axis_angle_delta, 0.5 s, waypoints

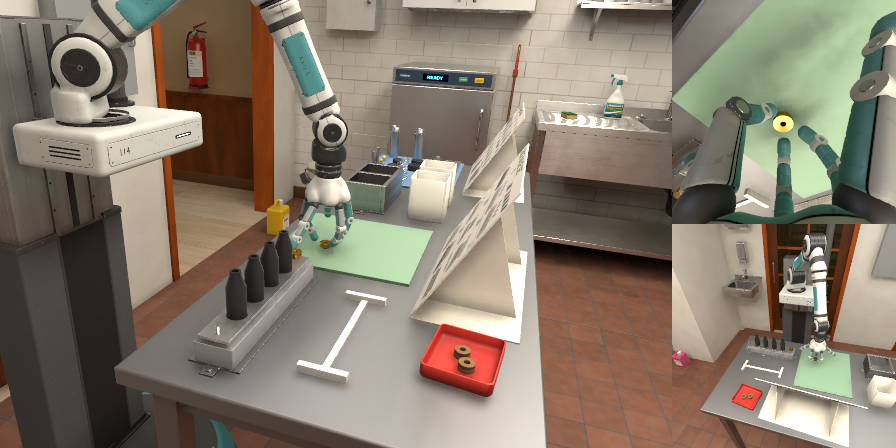R 476 225 896, 0 0 -100, 100 0 0, 38, tips 0 -27 147, 113 -37 129, 16 22 147, -16 22 146, -113 -37 129. Base. Camera 837 -796 1348, -29 89 -36, 94 33 4

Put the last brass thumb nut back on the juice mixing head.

position: 0.0 0.0 -1.2; rotation: 0.55 -0.83 0.07 0.1; gripper: 2.3; thumb: 0.0 0.8 -0.1; index: 0.0 0.0 0.1; middle: -0.5 -0.7 -0.1; ring: 0.4 -0.6 0.0; little: 0.0 0.0 0.1
base: 0.0 0.0 0.0
